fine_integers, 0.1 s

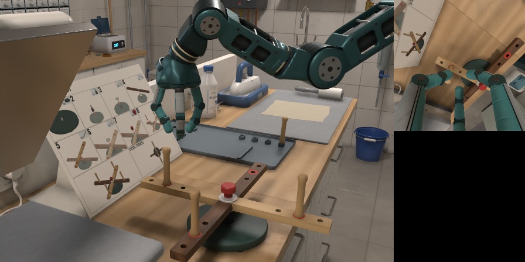R 375 507 193, -4 0 -100, -90 -43 3, 33, tips 0 -25 152, 22 12 152, -22 13 152. Base. Camera -286 1013 481, 72 -61 -33, -64 -77 1
37485,50662,19258,26426,-16697,-507,3342,0,-2471,15193,2150,1242,15225,-2208,1275,15235,0,0,0

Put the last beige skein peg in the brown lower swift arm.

37865,44616,19545,26029,-17093,-494,3360,0,-2477,15192,2245,1277,15226,-2202,1309,15230,-5,-1,2
